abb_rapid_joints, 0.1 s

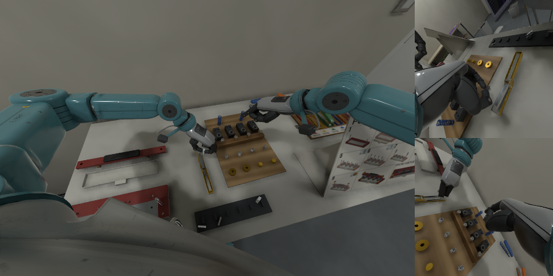R joints 94 37 -88 103 82 -47 4, 516 -37 177, 5 9 -99, 44 89 10, 0, tips 24 81 91, 21 110 123, 6 43 75. L joints 76 53 -85 115 88 -50 -29, 412 126 68, 0 0 -100, -10 99 0, 0, tips 17 -34 106, 19 -54 108, 7 -44 63. Torso joints 268. Base. Camera 154 24 533, 56 20 -80, 33 -94 0
T_ROB_R: MoveAbsJ [93.7,36.6,-87.7,103.1,82.4,-47.3,3.8], vmax, fine, tool0;
T_ROB_R: g_MoveTo 0.0;
T_ROB_R: Set_thumb [24.0,81.0,91.2];
T_ROB_R: Set_index [20.8,109.5,122.7];
T_ROB_R: Set_middle [6.4,43.3,74.7];
T_ROB_L: MoveAbsJ [75.6,52.7,-85.4,114.8,88.0,-49.6,-28.5], vmax, fine, tool0;
T_ROB_L: g_MoveTo 0.0;
T_ROB_L: Set_thumb [17.3,-34.4,106.5];
T_ROB_L: Set_index [18.9,-54.3,108.3];
T_ROB_L: Set_middle [6.6,-44.4,63.4];
Set_torso [267.6];
Set_base [0.0,0.0,0.0];

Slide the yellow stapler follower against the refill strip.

T_ROB_R: MoveAbsJ [94.9,41.4,-88.3,118.0,68.5,-51.5,27.2], vmax, fine, tool0;
T_ROB_R: Set_thumb [24.3,81.6,89.8];
T_ROB_R: Set_index [21.0,108.9,123.1];
T_ROB_R: Set_middle [6.4,43.2,74.7];
T_ROB_L: MoveAbsJ [74.3,54.9,-85.2,114.8,81.9,-46.5,-19.7], vmax, fine, tool0;
T_ROB_L: g_MoveTo 0.1;
T_ROB_L: Set_thumb [18.4,-39.4,104.5];
T_ROB_L: Set_index [20.1,-49.7,105.8];
T_ROB_L: Set_middle [6.6,-44.5,63.3];
Set_base [-0.1,0.0,0.0];
